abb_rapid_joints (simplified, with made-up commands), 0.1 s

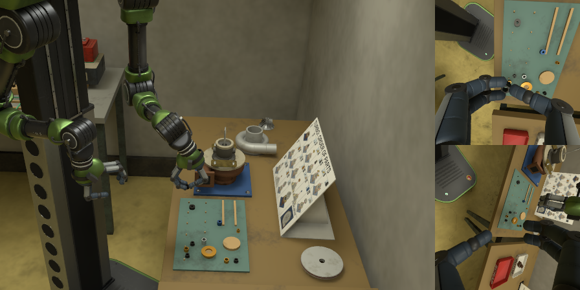R joints -3 -41 142 0 -102 -57, 246 -137 267, 31 56 -77, 40 66 64, 46, tips 0 -32 130, 12 31 131, -12 31 131. L joints -36 -12 113 -32 -85 -118, 377 69 194, -6 -3 -100, 88 47 -7, 3, tips 0 11 129, 12 -10 131, -12 -9 131. Torso joints 830. Base. Camera 1081 -1031 1184, -41 74 -53, 86 50 4
T_ROB_R: MoveAbsJ [-3.1,-41.3,142.0,0.2,-101.7,-56.5], v10, fine, tool0;
T_ROB_R: g_MoveTo 46.4;
T_ROB_R: Set_thumb [0.0,-32.3,129.9];
T_ROB_R: Set_index [11.5,31.1,130.8];
T_ROB_R: Set_middle [-11.5,31.3,131.1];
T_ROB_L: MoveAbsJ [-35.6,-11.6,113.2,-32.0,-84.8,-117.9], v10, fine, tool0;
T_ROB_L: g_MoveTo 3.4;
T_ROB_L: Set_thumb [0.0,11.0,128.9];
T_ROB_L: Set_index [11.5,-9.7,130.6];
T_ROB_L: Set_middle [-11.5,-9.4,130.7];
Set_torso [830.4];
Set_base [0.0,0.0,0.0];

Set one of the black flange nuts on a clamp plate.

T_ROB_R: MoveAbsJ [-4.6,-41.4,142.2,0.1,-101.7,-55.0], v60, fine, tool0;
T_ROB_R: g_MoveTo 46.6;
T_ROB_R: Set_thumb [0.0,-32.4,130.0];
T_ROB_R: Set_index [11.5,31.5,130.7];
T_ROB_R: Set_middle [-11.5,31.4,131.0];
T_ROB_L: MoveAbsJ [-35.2,-11.9,113.6,-31.8,-84.5,-118.2], v50, fine, tool0;
T_ROB_L: g_MoveTo 1.5;
T_ROB_L: Set_thumb [0.0,10.5,129.2];
T_ROB_L: Set_index [11.5,-9.1,130.3];
T_ROB_L: Set_middle [-11.5,-8.7,130.5];
Set_base [-3.4,10.4,1.6];
